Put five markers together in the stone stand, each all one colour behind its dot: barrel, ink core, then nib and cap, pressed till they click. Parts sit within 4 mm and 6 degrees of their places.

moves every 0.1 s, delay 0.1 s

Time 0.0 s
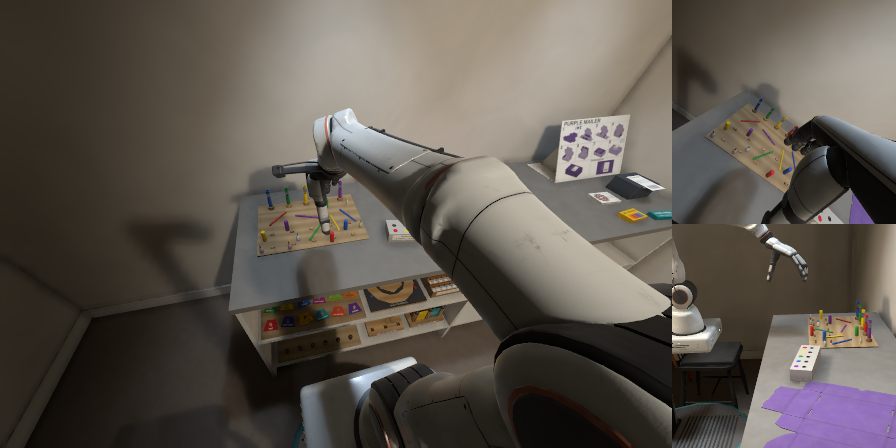C544 R491612381499600500477500597136t521485675i530648677m506649678r482650673l460647646e538536253

hold
R501499500i499500500m500497500
Ri497500500m500473498r500485502l500497502
Ri494500500m501437479r501441491l502469509
Ri493500499m502423446r502416458l509424494
Rm503443439r503428424l511413455
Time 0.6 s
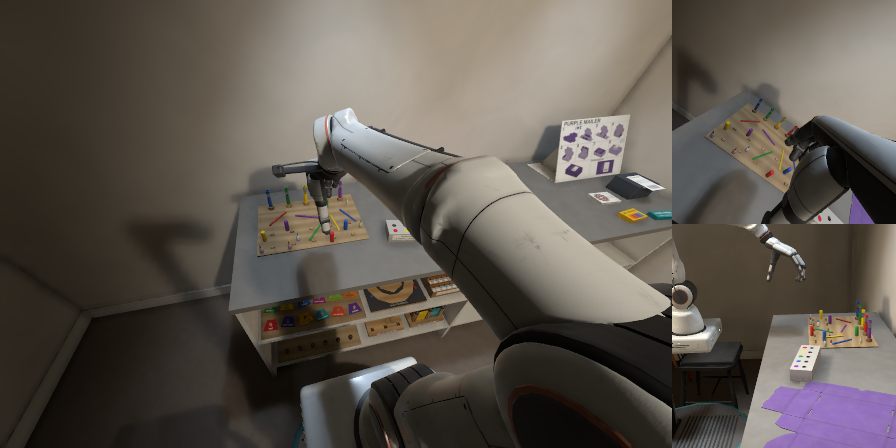C544 R491612381499600500477500597119t521485675i525648677m506601667r483609671l461628653e538536253

Rm502476456r501466433l506444432
Rr501493464l502483451
Rm500498491r501500491l501501480
R500500500i499501500m500500493r501501497l501501493
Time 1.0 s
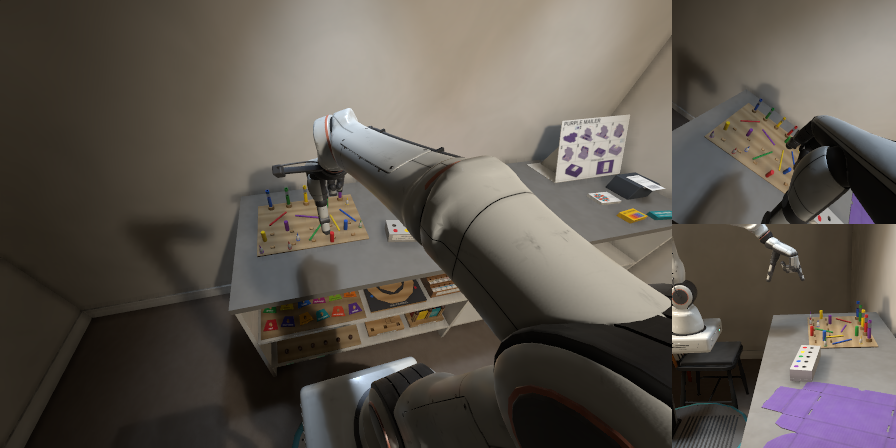C544 R491612381499600500477500597097t521484675i522643678m509562612r485556596l469554591e538536253

R500502507t500506501i499496500l501501495
R501506518t500511501i500490500l500501496
R501511532500499499500t500513501i500488500
R501514543500498498500t500513500i500489500
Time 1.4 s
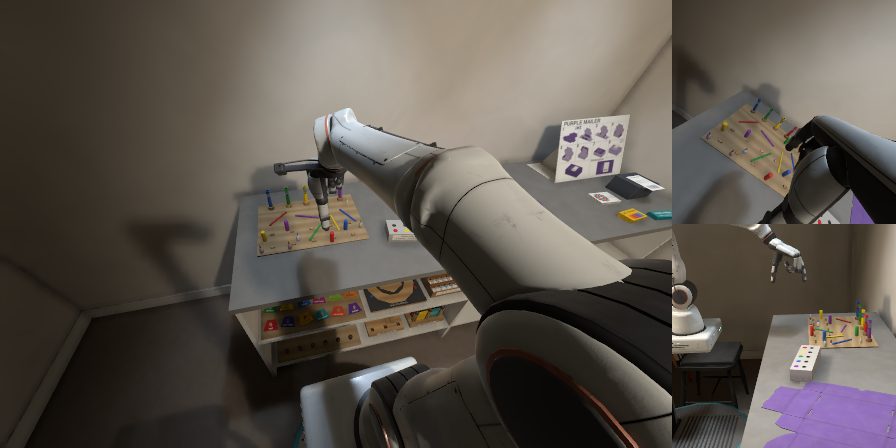C544 R491614387500600500476500597085t522493676i521635678m509562606r486557594l470555585e537536257

R501515549501498498500t500513500i500488500
R501516551502497498500t500513500i500488500
R501516551502497498500t500513500i500489500
R501516551502497497500t500512500i500488495
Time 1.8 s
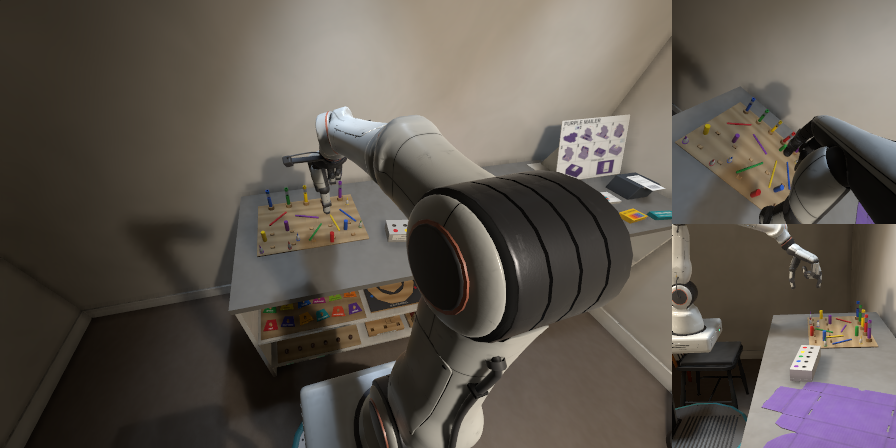C544 R492621408503600500472501596061t522509677i521620678m509562606r486557594l469555585e531535277

R500516551503497497500t500510499i500488489
R500516551503497497500t500509494i501488482
R501515551503497497500t500510486i502489483
R501515552503497497500t500509484i502490490
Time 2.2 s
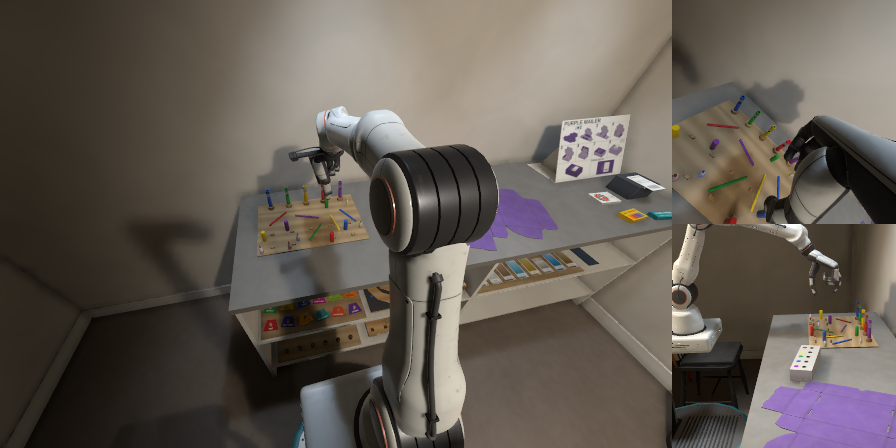C544 R492628430508600501468502595039t522523673i522604663m509562606r486557594l469555585e526541299

R501516551503497497500t500503491i501497496
R501516549503497498500t501505490i500497499
R500517547504497498500t501505494i500498500
R498519545504497498500t501504495
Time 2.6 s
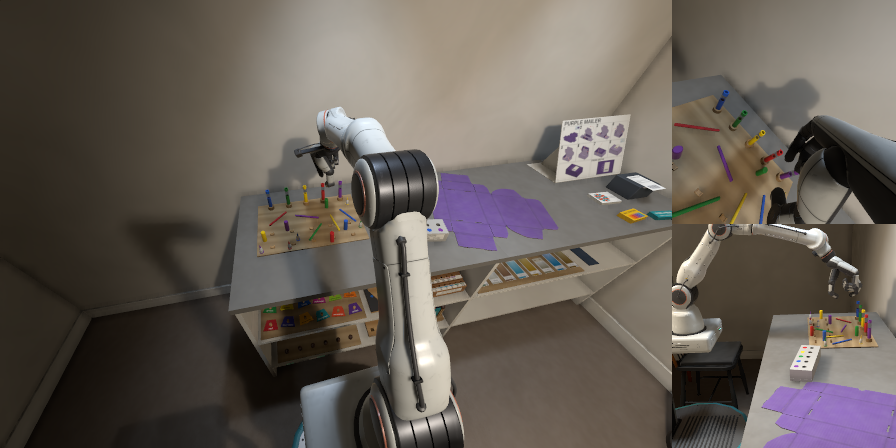C544 R492635452513599503463502593027t523531658i524597656m509562605r486557594l469555585e523552319

R496521541503498498500t501503499
R496522537503499499500t501502500
R496521531503499499500t501503500
R497518524t500502499i500498499
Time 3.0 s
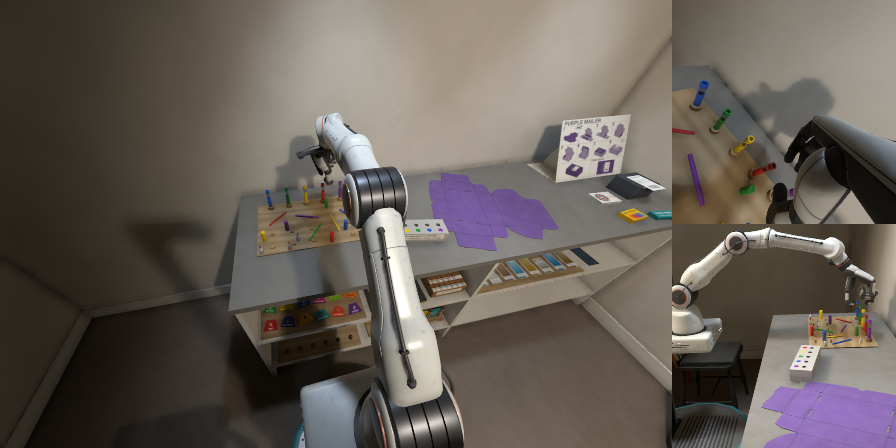C544 R491645469515599505461501592023t524535655i524596657m509562605r486557594l469555585e520568335

R497511516502499500500t500504498i501496498m500500497r500500497l501501498
R498505507t500502500i500500499m500500501r500500501l501500500
Ri500501500m500500501r500500501
hold
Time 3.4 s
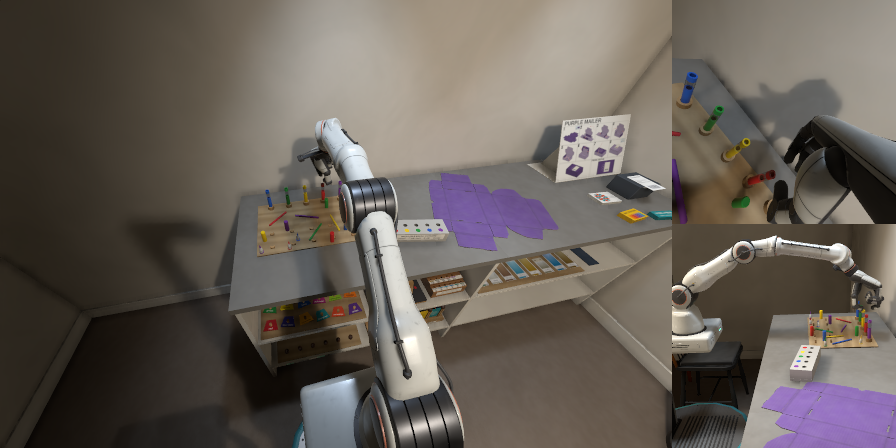C544 R490650475516599506460501592018t524538654i524594656m509562605r486557593l470556584e519578342

hold
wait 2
R501498499
R501497499
hold
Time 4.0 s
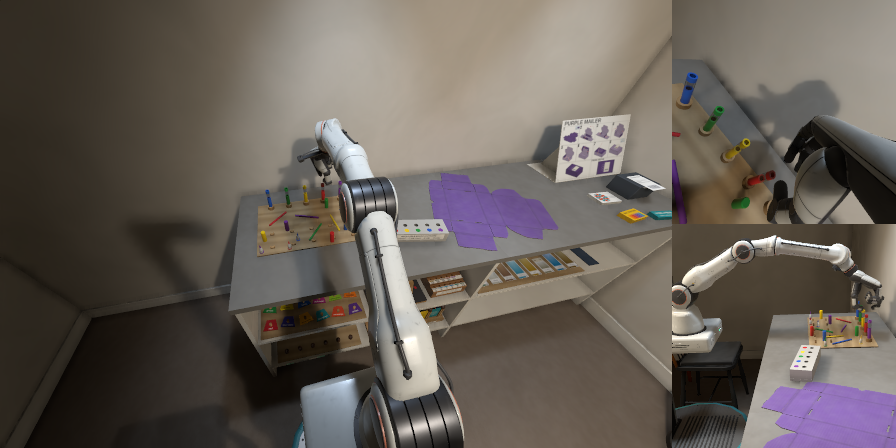C544 R490649475516599507460500592019t524538655i524595656m509562605r486557594l470555585e519578341

R501498499
hold
hold
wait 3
R499506499t500505500i500496501
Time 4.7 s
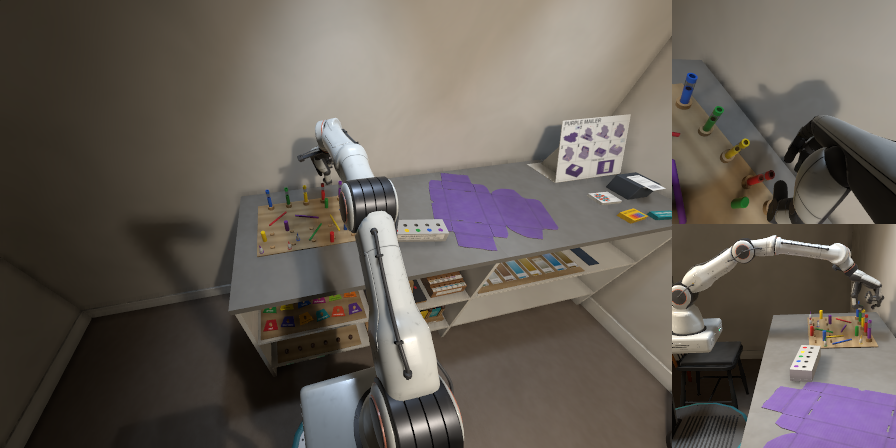C544 R490649475516599507460500592019t524538655i524595656m509562605r486557594l470555585e519577341

R498515499
R498522499i500495500
R499521499i501494500
R500518498i501494500
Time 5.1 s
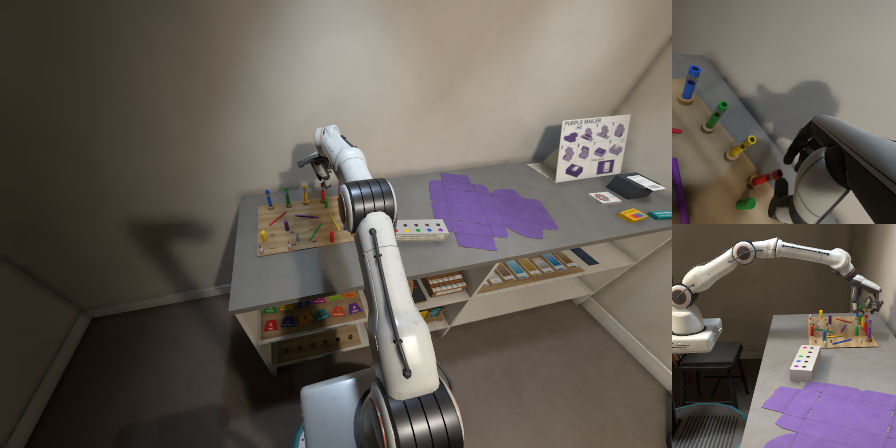C544 R489656475516599507460500592012t524543655i524592657m509562605r486557594l470555585e518579342

R500512499501500501500t501501500i501494500
R500506499t500503500i500494500
Rt500503500i500494500
Rt500504500i501494500
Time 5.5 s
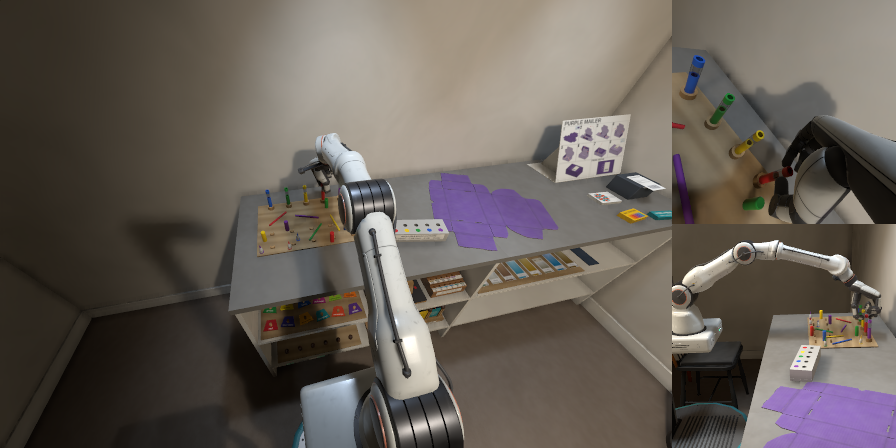C544 R489661475515599507460499592007t524545655i525585657m509562605r486557594l470555585e518579342

R501498499t500504500i501494499
Rt500504500i501494499
Rt500500499i500498499
Rt501503498i501496498m500500497r500500497l500501498
Rt501505497i501494496m500499495r500500496l501500496
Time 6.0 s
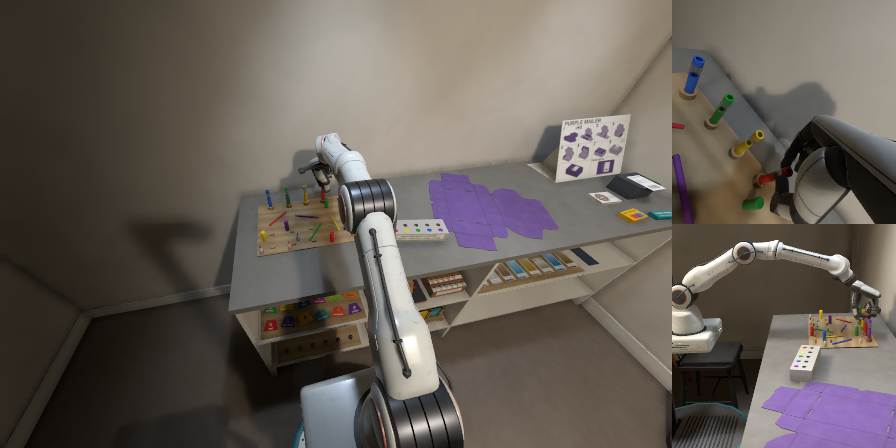C544 R489661475515599507460499592002t524547655i526580658m509561605r486557594l470555585e518579342

R500498499r500500496l501501496
R500491499t501507498i501493497m500500495r500500496l501501496
R500483499m500500495r500500496l501501496
R501475499r500501496
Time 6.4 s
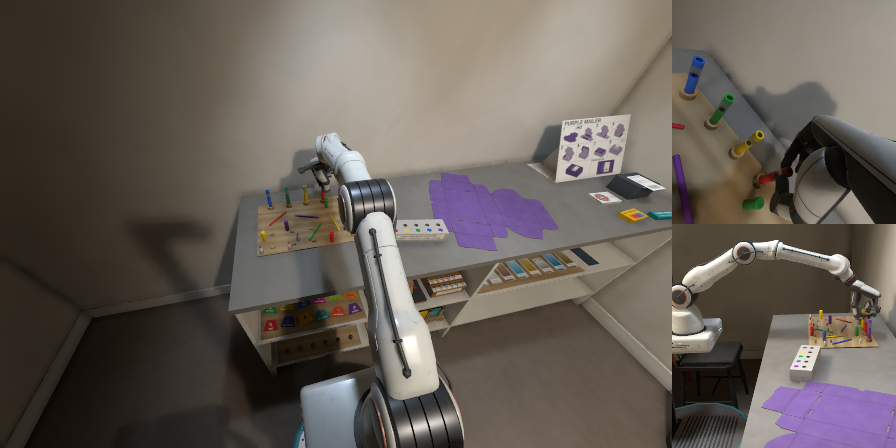C544 R489660475515599507460499592001t525548654i526579657m509561600r486557589l470556580e518579342

R501475499m500500496r500501496l500501497
R501483499m500500496r500501496l500501497
R500494499
Rm500501496r499501496l500501497
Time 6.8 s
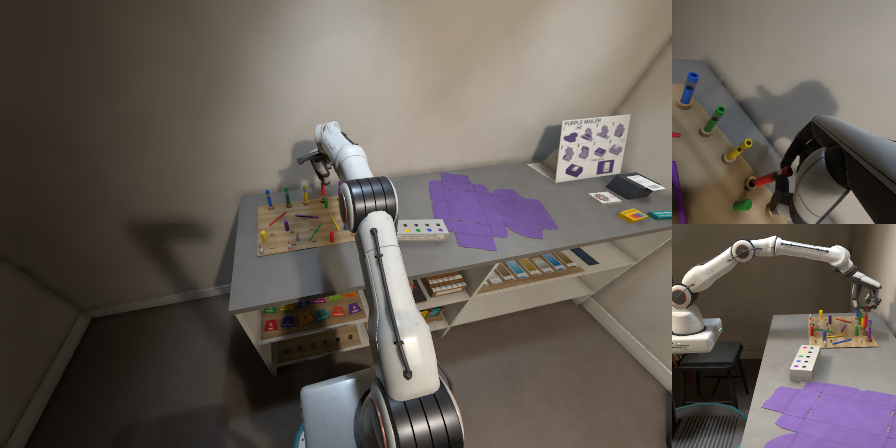C544 R489651475515599508460499592001t525548655i526579657m509561594r486558584l470558576e519577341

hold
R502497499
R505489496500499500500m500502498r500502498l500501499
R512482491500497500500
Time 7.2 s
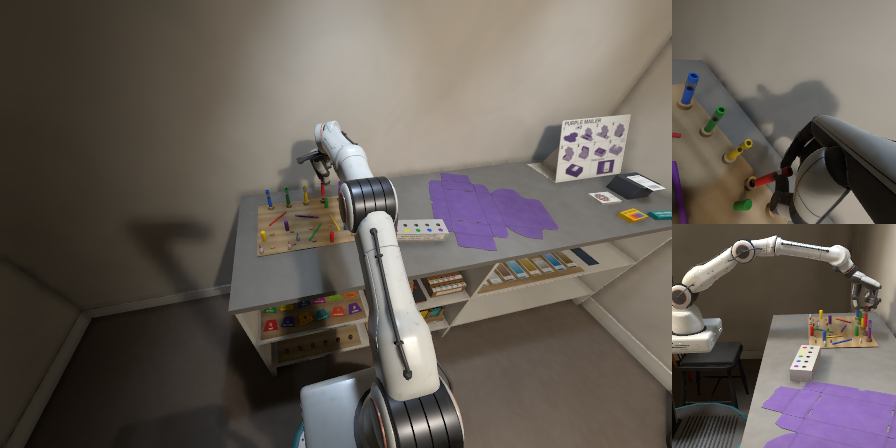C544 R489651475515599507460499592001t525548655i526579657m509562590r486559581l469559573e519577341

R525484481500493500500
R538492473500489500500
R545496468500486501500
R546497467500485501500
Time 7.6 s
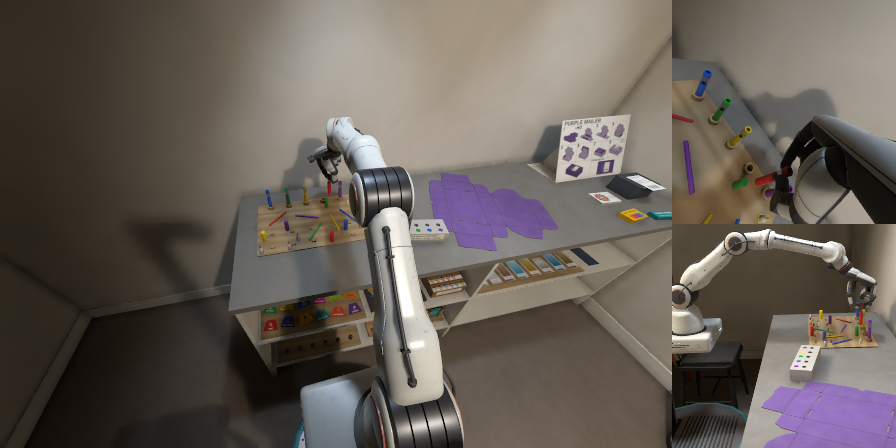C544 R498645468515598510451499587002t525548655i526579657m509564589r486560579l469560572e524567334

R546498467499483501500
R545498468499482501500
R546498467499482501500
R545497467499482501500
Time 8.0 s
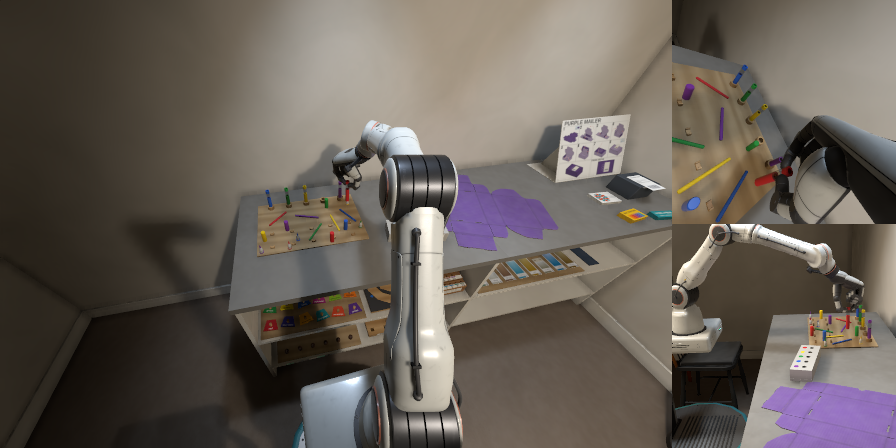C544 R517644455511598515431497572002t525548655i526579657m509564589r486560579l469560572e535556325

R544497468499482501500
R545498468498482501500
R546498467498483501500
R546498467498484501500
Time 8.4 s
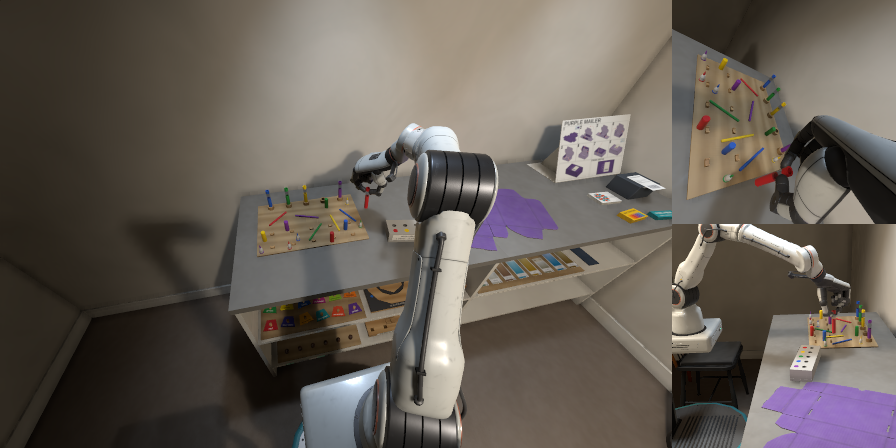C544 R536643442507598518414496552002t525548655i526579657m509564589r486560579l469560572e544553320

R545498467498485500500
R543499469498487500500
R532505477498492500500
R519511486498497500500
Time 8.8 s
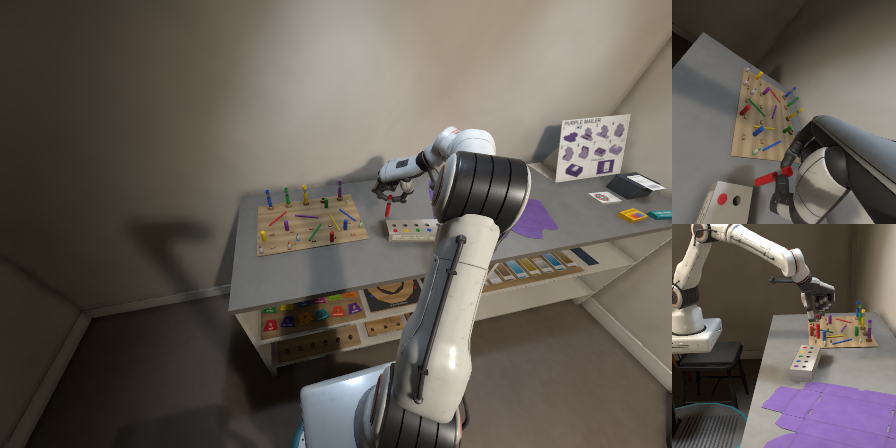C544 R555643428502598520405496532002t525548655i526579657m509564589r486560579l469560572e552553317

R509510492498499500500
hold
R501500498
hold
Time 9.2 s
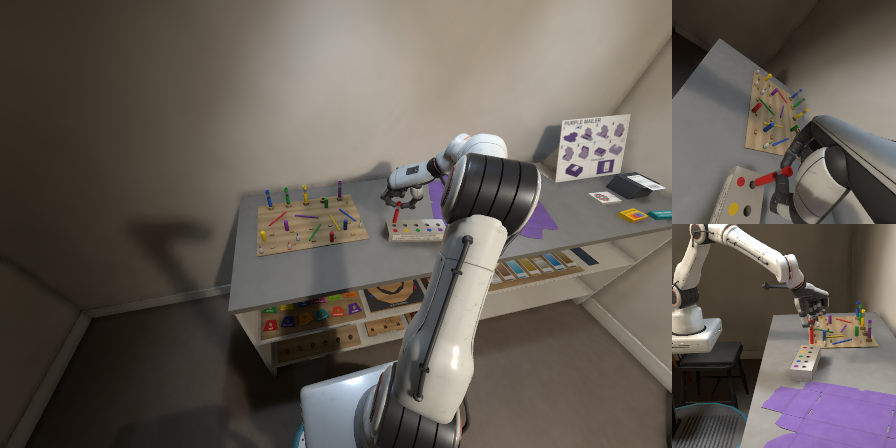C544 R560646425501598519404495529002t525548655i526579657m509564589r486560579l469560572e554553317

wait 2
R499499499
hold
R499499499
R499499499
hold
R499499499
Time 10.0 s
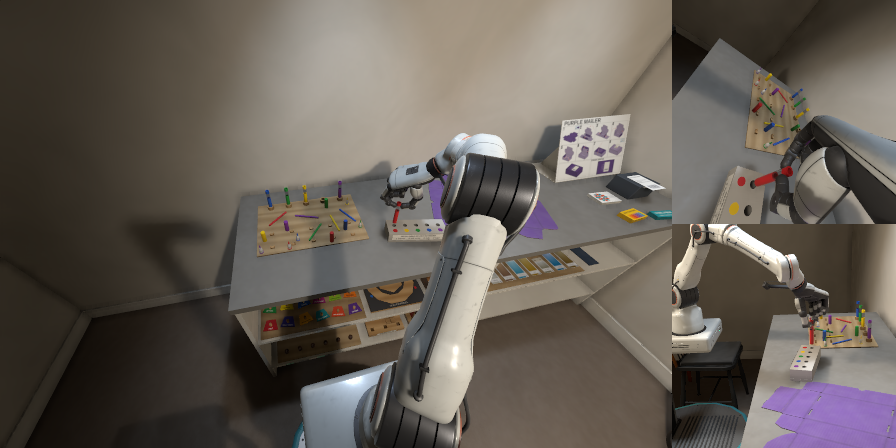C544 R560646425501598518404496529002t525548655i526579657m509564589r486560579l469560572e554554317

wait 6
R500499498
hold
hold
hold
hold
hold
R500499499
hold
hold
R501504499
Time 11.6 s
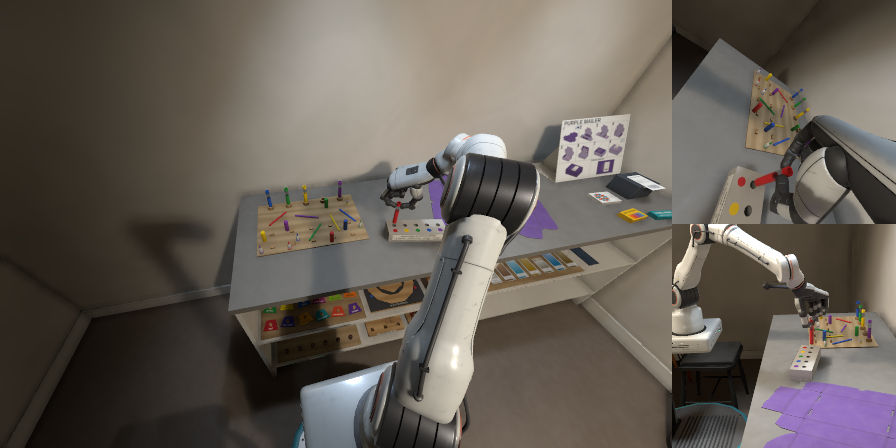C544 R560646424501598518404496529002t525548655i526579657m509564589r486560579l469560572e554554317

R501509499
R500510499
R500507499500499499500
R500506499
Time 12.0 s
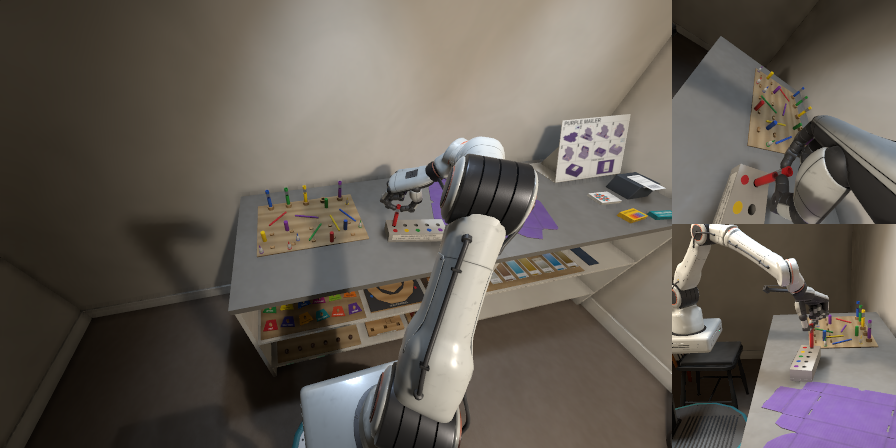C544 R560650425501598518404496529002t525548655i526579657m509564589r486560579l469560572e555554318

R500506499500500500500
R499504499
hold
hold
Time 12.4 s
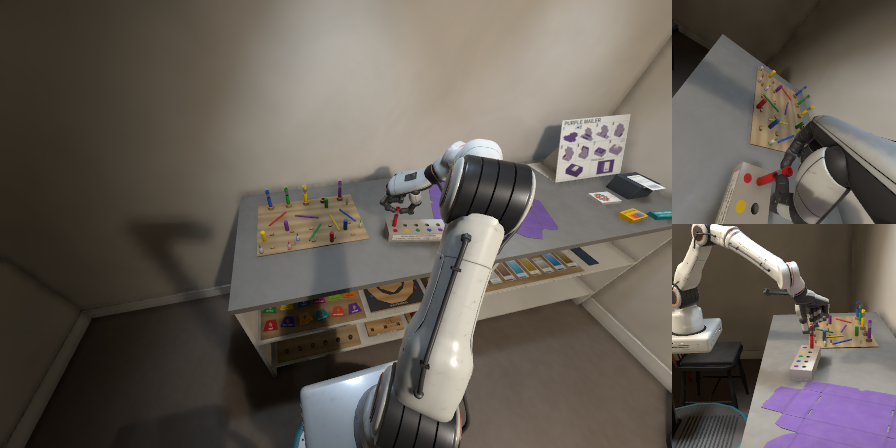C544 R560653425502598518404496528002t525548655i526579657m509564589r486560579l469560572e555555319

hold
R500507499
R500515499
R500517499
R500511498
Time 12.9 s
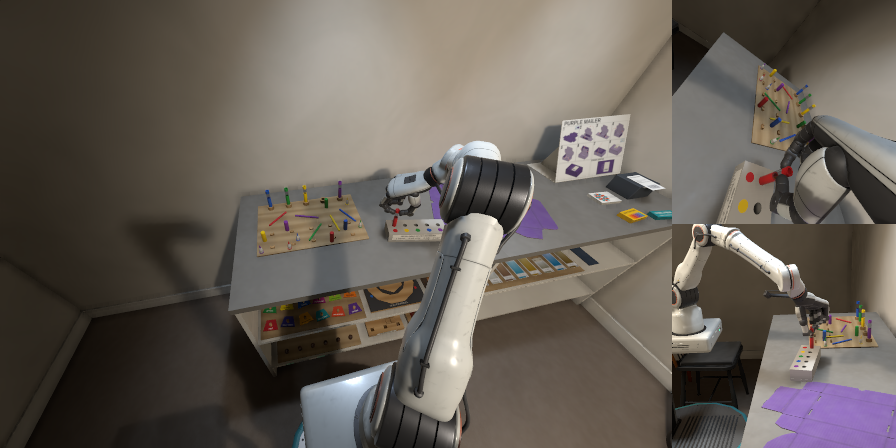C544 R560656425501598518404496529002t525548655i526579657m509564589r486560579l469560572e556556320

R500505498
hold
hold
R499499499500499500500t501505498i501495498r500501500
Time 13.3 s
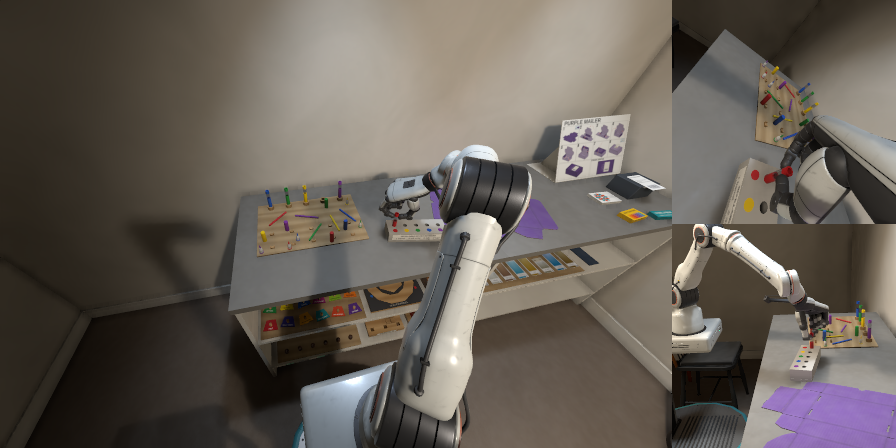C544 R560659425501598518404496529002t525548655i526579657m509564589r486560579l469560572e556557321

R499498499500498500500t500502499i500498499
Rt500499500i500501500r500499500
R500499499t500498500r500499500
Rt500498500i500502500
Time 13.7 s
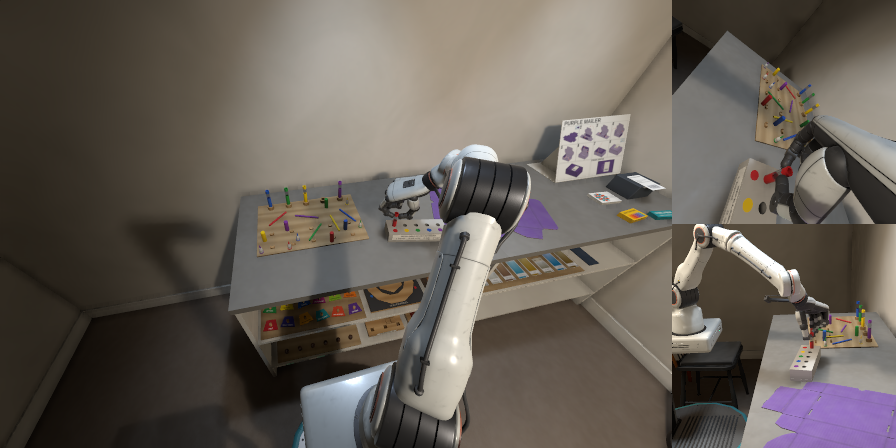C544 R560659425501598518404496527004t525547655i526580658m509564589r486560580l469560572e556557321

Rt500498500i500502500
Rt500495500i499507499m500499503r500500502l500499502
Rt500492500i499511499m500499508r500499502l500500504
R500496499t500499500i499504499m500497511r500498508l500498505
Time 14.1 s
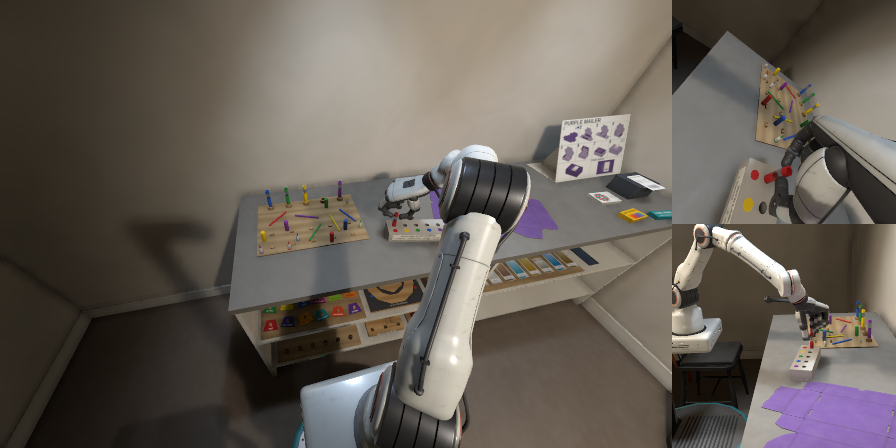C544 R560659425501598518404496527010t525543655i526585657m509563591r486560581l469559573e556557321

R499486499t500497500i499505500m500498510r500498506l501497508
R493478502t499496500i499505500m500500508
R478480510501503499500t499497500m500500503r500500503l501500504
R464487518501505499500m500501503r500500503l501500503
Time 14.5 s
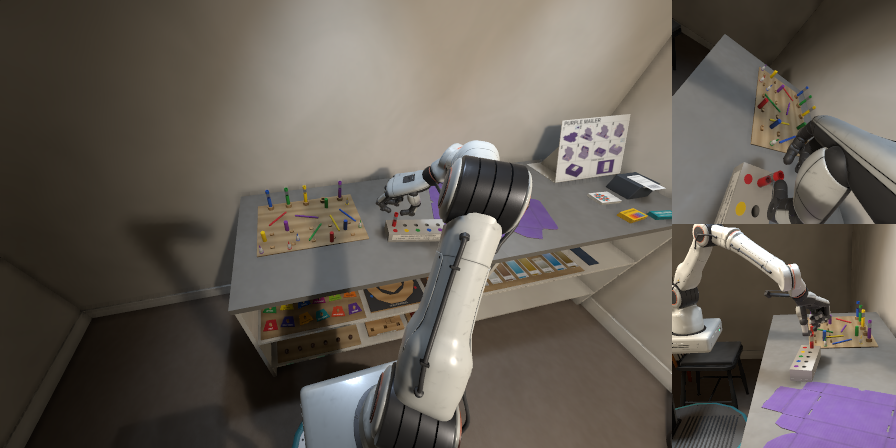C544 R558653426501598518404496527018t524538655i524593657m509561603r486557587l469556582e555556320

R456493521502507499500
R453496522503509499500r500500503
R452497521503511498500m500500501r500500503l500499501
R452497522503512498500
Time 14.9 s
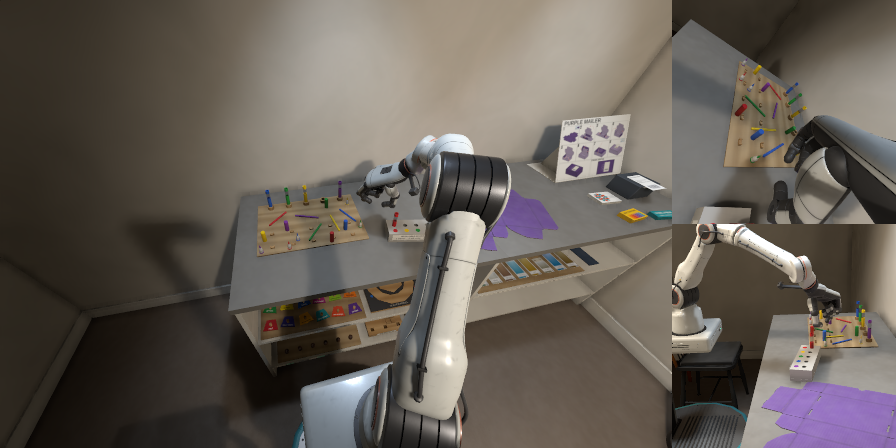C544 R540651435505598519408498539019t524538655i524595657m509562605r486557591l470556584e548554320

R453498522504512498500r499500502
R454498522504512498500
R452497523504512498500r500500501
R452497523505513498500l501500500
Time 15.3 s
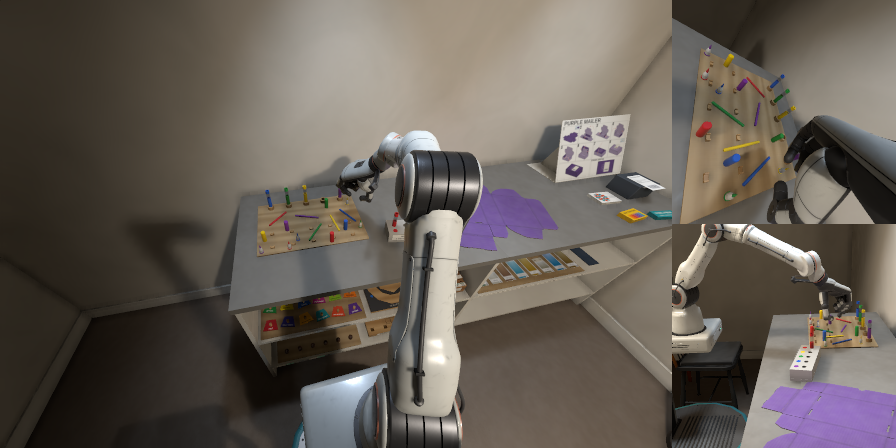C544 R520650445512597520416499555019t524538655i524595657m509562605r486557593l469555585e538553321

R453497522504513498500
R453497522504512497500
R453497524504511497500
R452498523504511498500
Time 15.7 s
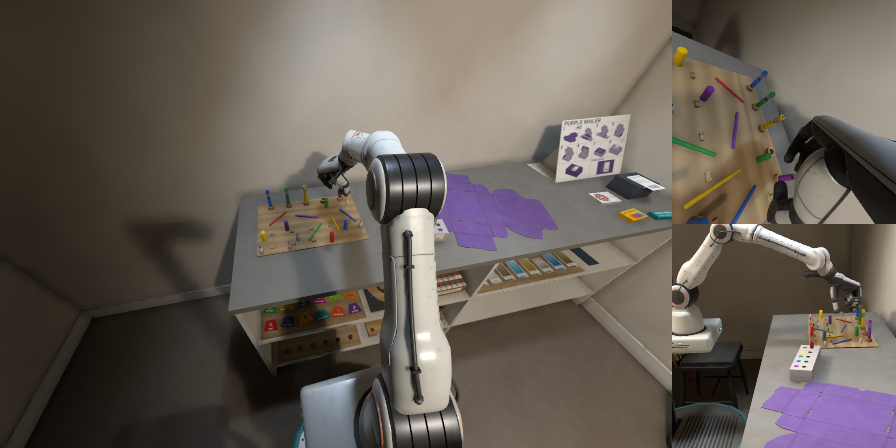C544 R501650455520596520428501569019t524538655i524595657m509562605r486557594l470555585e528556324

R452497524504511498500
R452497523503510498500
R453498523503509498500
R459500521503507498500
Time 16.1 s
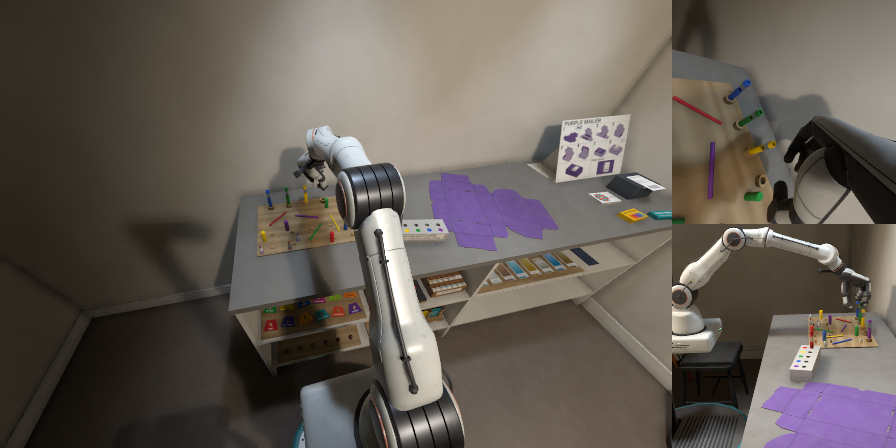C544 R481649465526595518440501580019t524538655i524595657m509562605r486557594l470555585e517565331

R471506515502504498500
R483510508
R494508503
R499502501
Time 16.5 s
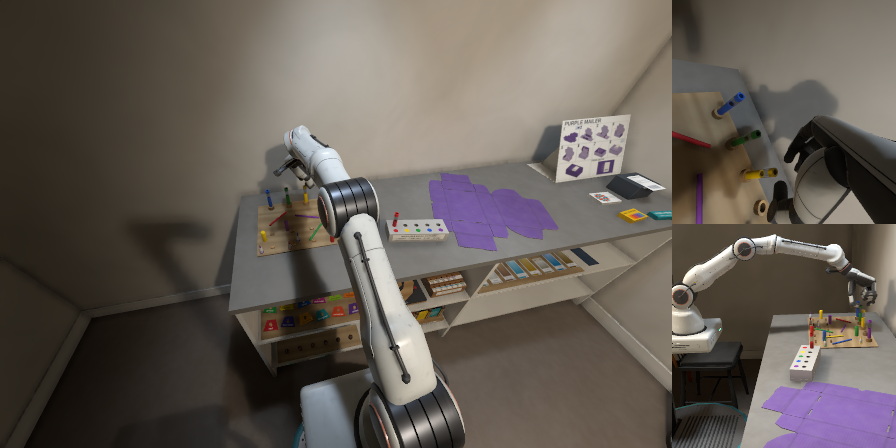C544 R470652471529594518445501583019t524538655i524595657m509562605r486557594l470555585e509576338

R501500500501500501500
hold
hold
hold
hold
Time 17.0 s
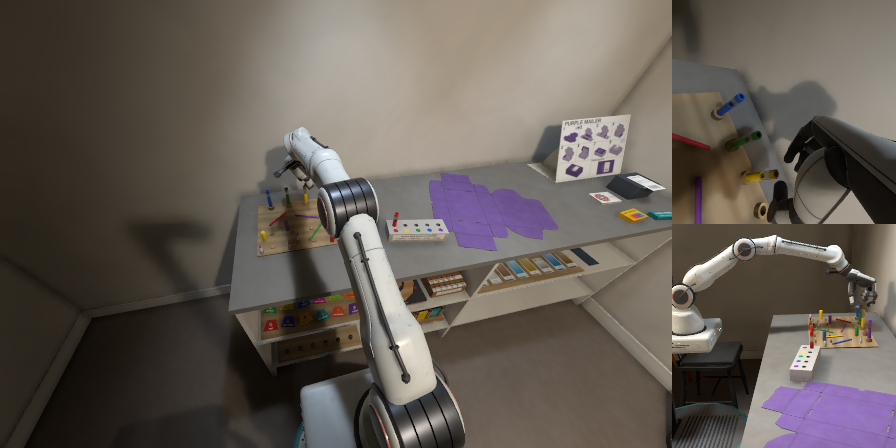C544 R470652471528594519444500583019t524538655i524595657m509562605r486557594l470555585e509576338

hold
hold
R502499500
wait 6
R500504499t501505500i501495500
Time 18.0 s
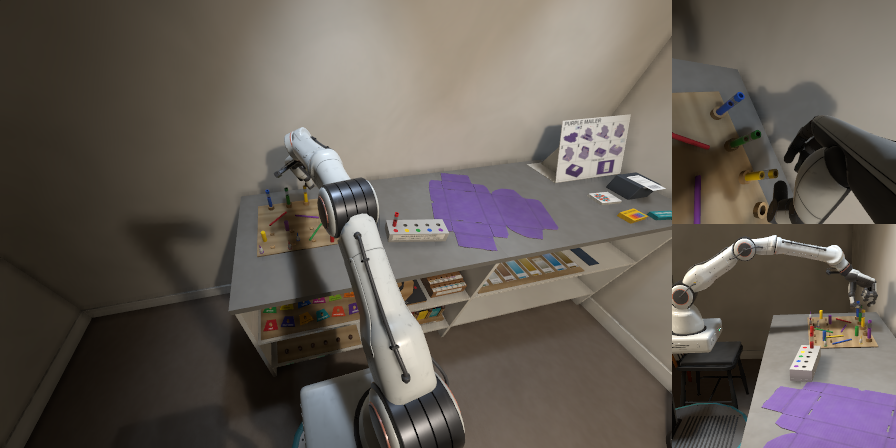C544 R470652472528594519444500583019t524538655i524595657m509562605r486557594l470555585e509576338

R500510499
R500515499i500495500
R501514499t500502500i500495500
R501512499i500495500
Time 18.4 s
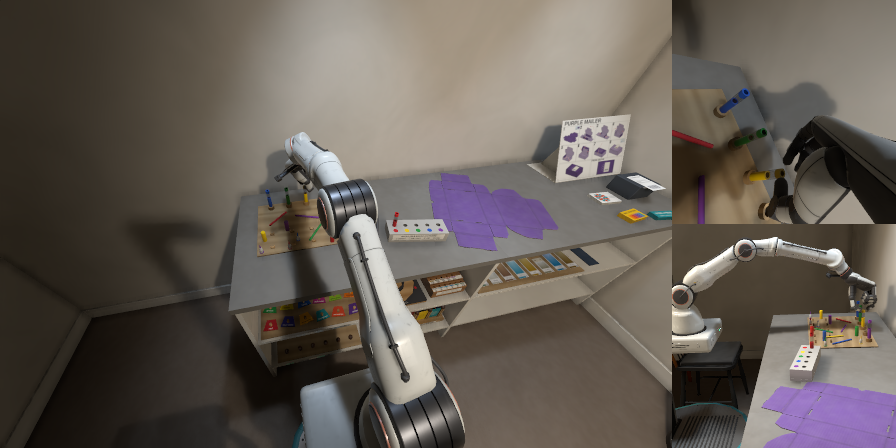C544 R470657472528594519445500583012t525543655i525590657m509562605r486557594l470555585e509577338

R501508499501501501500t500502500i501495500
R501504499t500503500i501494500
Rt500504500i501494500
Rt500504500i500494500
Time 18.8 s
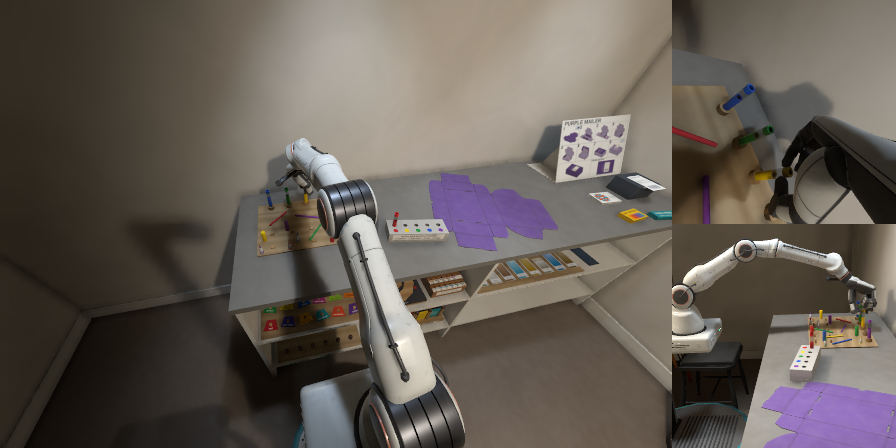C544 R470661472528594519445499584006t525545655i526584657m509562605r486557594l470555585e508578339

Rt500504500i500494500
Rt500499499i500499499
Rt500501498i500497498m500500499r500500499l500500499
Rt500504497i501496496m500500496r500500496l500500496
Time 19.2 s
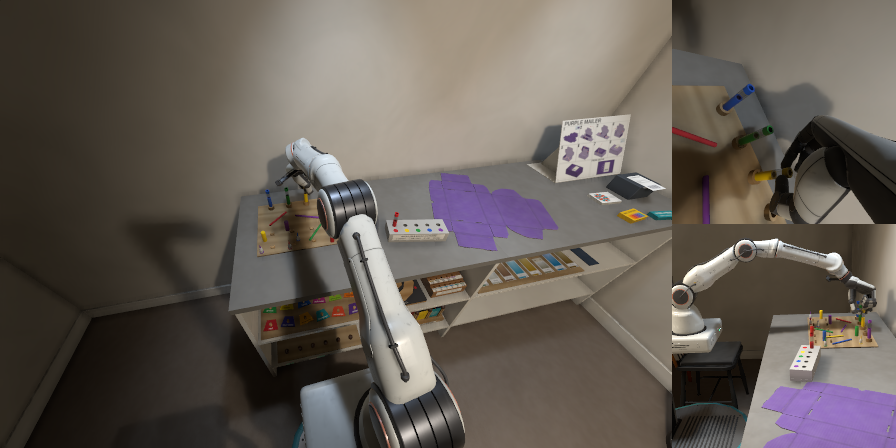C544 R470660472528594519445499584003t524547655i526580657m509562605r486557594l470555585e508578339

Rt501506498i501495497m500499495l501500496
R501497499m500500495r500500496l501501496
R501491499t501506498i501495498m500500495r500500496l501501496
R501483499m500500495r500500496
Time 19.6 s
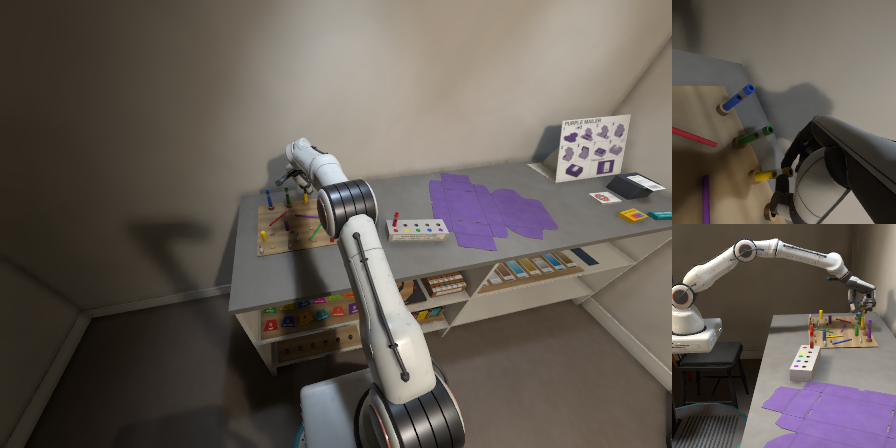C544 R470660471528594519445499584001t525548654i526579656m509561600r486557589l470556580e508578339

R501476499m500500496r500501496l501501497
R501474499m500500496r499501496l500501497
R500483500m500500496r499501496l500501497
Rm500500496r499501496l500501497
